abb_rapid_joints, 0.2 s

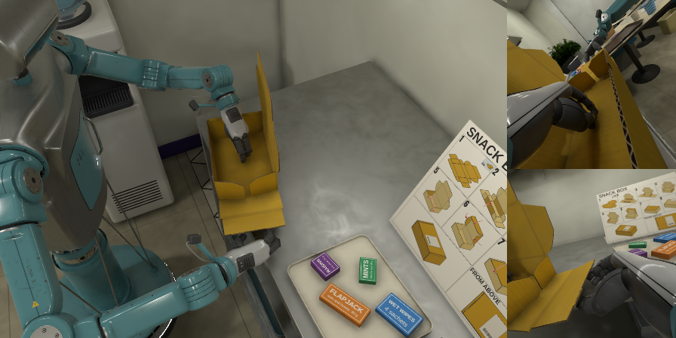R joints 23 57 -18 100 99 -33 19, 551 -266 873, 13 83 -54, 99 -9 9, 40, tips 15 19 124, 21 74 125, 4 74 125. L joints 58 22 -45 92 69 -65 -25, 550 13 862, 9 -22 -97, -32 92 -23, 0, tips 17 -56 118, 22 -64 124, 5 -42 119. Torso joints 228. Base. Camera 546 -907 1788, 2 68 -73, 99 -12 -8
T_ROB_R: MoveAbsJ [22.8,57.2,-17.9,100.1,99.2,-32.7,18.7], vmax, fine, tool0;
T_ROB_R: g_MoveTo 39.9;
T_ROB_R: Set_thumb [15.1,19.4,124.3];
T_ROB_R: Set_index [20.9,74.3,124.9];
T_ROB_R: Set_middle [4.3,74.3,125.0];
T_ROB_L: MoveAbsJ [58.2,21.8,-45.0,92.4,68.5,-64.7,-25.3], vmax, fine, tool0;
T_ROB_L: g_MoveTo 0.0;
T_ROB_L: Set_thumb [16.9,-55.6,118.2];
T_ROB_L: Set_index [21.5,-63.7,123.8];
T_ROB_L: Set_middle [4.8,-42.0,119.1];
Set_torso [228.2];
Set_base [0.0,0.0,0.0];

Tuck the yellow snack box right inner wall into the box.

T_ROB_R: MoveAbsJ [31.5,57.8,-22.7,98.8,98.1,-41.2,27.2], vmax, fine, tool0;
T_ROB_R: g_MoveTo 40.2;
T_ROB_R: Set_thumb [15.0,19.1,124.3];
T_ROB_R: Set_index [20.9,74.5,125.0];
T_ROB_R: Set_middle [4.3,74.7,125.0];
T_ROB_L: MoveAbsJ [57.7,21.9,-45.2,91.7,68.7,-64.7,-25.9], vmax, fine, tool0;
T_ROB_L: Set_thumb [14.9,-42.6,123.2];
T_ROB_L: Set_index [21.5,-70.7,125.8];
T_ROB_L: Set_middle [3.8,-49.0,125.1];
